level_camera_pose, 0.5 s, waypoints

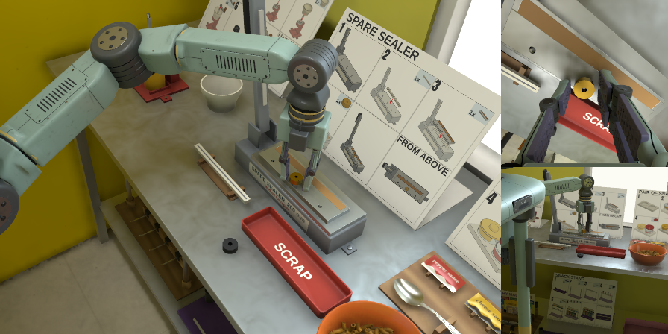R 125 698 722, 0 100 0, 94 0 -33, 35. Camera 1574, 3 69 73, 100 -5 0
R531675430500600500594500467035

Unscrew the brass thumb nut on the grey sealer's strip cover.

R531675430501600500511500401035
